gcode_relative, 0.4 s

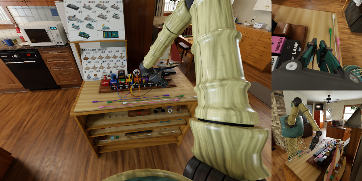R 635 -595 92, -27 -65 -71, -86 50 -13, 11. Base. Head -29 39. Camera 124 -42 619, 67 -38 -64, -49 -87 0

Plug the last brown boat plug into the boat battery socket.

G91 G1 X21.4 Y-32.1 Z23.4 A12.5 B-9.5 C-6.8 S0.0
